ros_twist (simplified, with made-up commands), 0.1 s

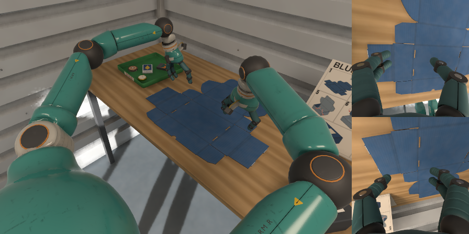R 639 20 932, 27 18 -95, -1 98 18, 82, tips 0 -51 146, 12 48 147, -12 48 147. L 687 361 918, 24 -19 -95, 3 -98 21, 83, tips 0 51 146, 12 -49 147, -12 -49 147. Base. Camera 96 -256 1424, 51 56 -65, 74 -67 0

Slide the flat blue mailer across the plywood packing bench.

right_twist: {linear: {x: 0.217, y: 0.032, z: -0.096}, angular: {x: 0.22, y: -0.21, z: 0.00}}
right_gripper: {position: 0.081}
right_thumb: {thumb_x: 0.000, thumb_y: 0.031, thumb_z: 0.012}
right_index: {index_x: 0.000, index_y: 0.000, index_z: 0.000}
right_middle: {middle_x: 0.000, middle_y: 0.000, middle_z: 0.000}
left_twist: {linear: {x: 0.174, y: 0.019, z: -0.113}, angular: {x: -0.17, y: -0.22, z: 0.05}}
left_gripper: {position: 0.075}
left_thumb: {thumb_x: 0.000, thumb_y: 0.051, thumb_z: 0.000}
left_index: {index_x: 0.000, index_y: -0.078, index_z: 0.000}
left_middle: {middle_x: 0.000, middle_y: -0.078, middle_z: 0.000}
cmd_vel: {linear: {x: 0.000, y: 0.000}, angular: {z: 0.00}}
